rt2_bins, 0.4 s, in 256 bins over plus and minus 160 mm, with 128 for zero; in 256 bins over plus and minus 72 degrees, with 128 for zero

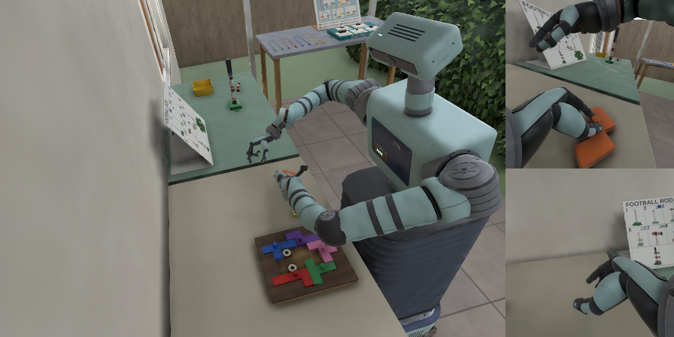R 449 -301 130, 33 69 -64, 90 -43 0, 20, tips 13 17 105, 13 62 105, 5 36 63. L 326 -284 28, -58 -53 -61, -67 74 0, 2, tips 13 -29 105, 13 -50 106, 5 -36 61. Base. Camera 607 590 848, -12 -76 -64, -97 23 -10

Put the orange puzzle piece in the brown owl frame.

0 128 128 128 128 128 128 192 128 128 128 128 128 128 128 128 128 128 128 148 128 128 128 255 128 127 128 128 128 128 128 128 125 128 128 128
